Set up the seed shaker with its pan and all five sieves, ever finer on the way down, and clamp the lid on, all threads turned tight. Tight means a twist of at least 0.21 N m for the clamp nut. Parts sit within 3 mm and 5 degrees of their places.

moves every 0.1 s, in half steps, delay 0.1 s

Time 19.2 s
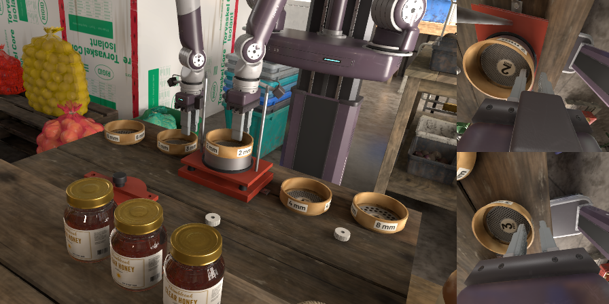C526 R481620517500600500552500585028e478492516 L516600476500600500552500586028e547480484

R502506500500500500472
hold
hold
R502498500
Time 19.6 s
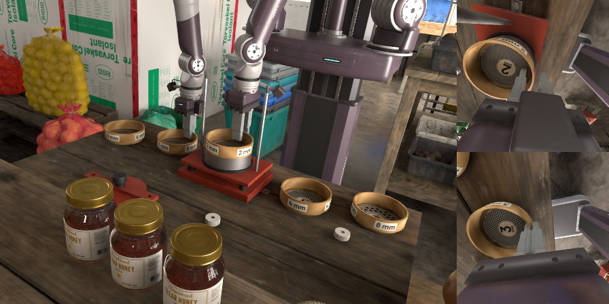C526 R481622517500600500552500585004e478493516 L516600476500600500552500586028e547480484

hold
hold
L504474500
L504452500
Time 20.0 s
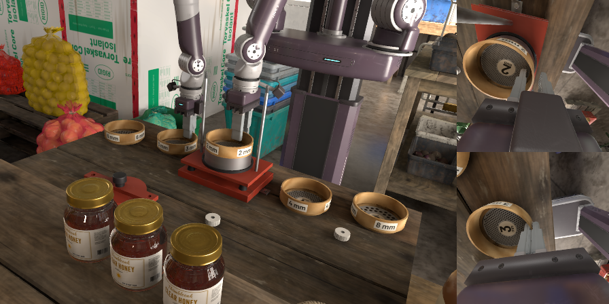C526 R481622517500600500552500585004e478494516 L516600476500600500552500586028e547480484

Re515500509 L502464500e508476503
Le502494500
hold
Re546502531
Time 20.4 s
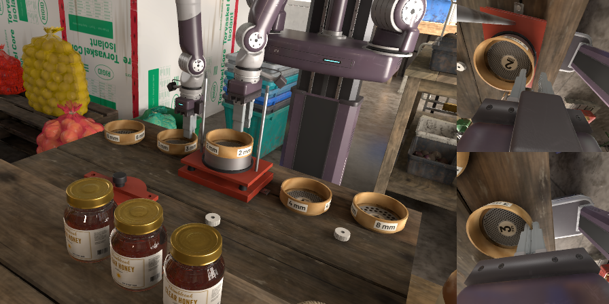C526 R481622517500600500552500585004e480494517 L516594476500600500552500586028e549475484

R500498500500500502500 L502498502
Re550502535
Re561506540
R502498502 L504498500
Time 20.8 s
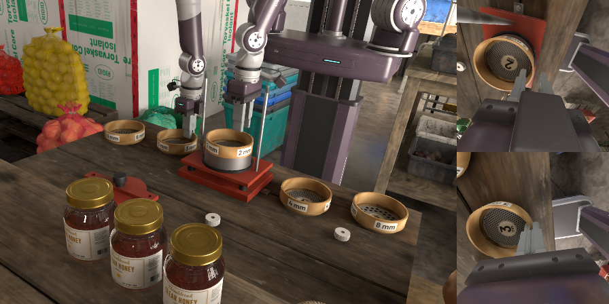C526 R480622517500600500552500585004e480493517 L516594476500600500552500586028e549475484

R502480502 L518488499
R506454502 L540474497
R524428500e583438543 L574480495e514478499
R544408499e573462541 L606498493e535474484
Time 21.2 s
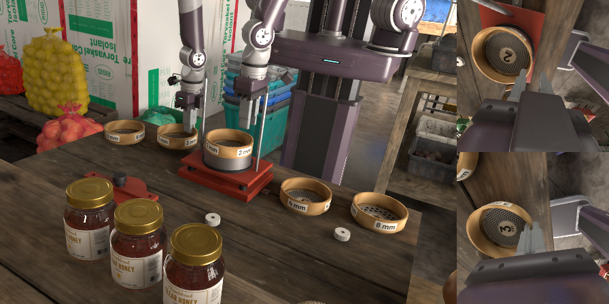C526 R482613517499600500552501585004e487485521 L525591475500600500552500586028e553470483

R568404496e585412519 L619518482
R579412487 L612534467
R585430475502500500500e582434491 L601544447500498498500e530530436
R590442460e583446481 L592550434e544544429
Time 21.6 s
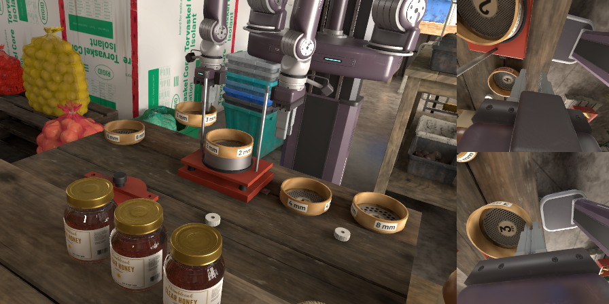C526 R498594514499600499552502585004e504467521 L549597468500600500551500586028e560471473

R593456444e584462471 L580552429e545548423
R590472428e580480463 L566550430e548550431
R575486413 L544542443
R562496406 L527532460
